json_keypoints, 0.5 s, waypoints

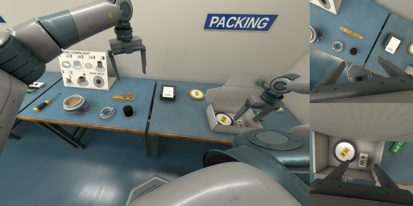R 213 -673 885, 1 0 -100, -54 -84 0, 96. L 616 -137 1103, 0 0 -100, 0 -100 0, 128. Base. Camera 125 -38 1410, 61 -29 -74, -43 -90 0
{"right": {"points": [212.1, -672.7, 1004.7, 243.9, -624.1, 884.7, 181.7, -722.0, 884.7]}, "left": {"points": [615.9, -137.6, 1223.2, 615.6, -211.4, 1103.1, 615.6, -63.4, 1103.3]}, "base": [0.0, 0.0, 0.000]}

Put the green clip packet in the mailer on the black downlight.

{"right": {"points": [193.8, -725.1, 1036.6, 221.5, -667.0, 919.9, 191.3, -778.6, 914.6]}, "left": {"points": [615.8, -137.7, 1223.2, 615.5, -211.6, 1103.2, 615.5, -63.6, 1103.3]}}
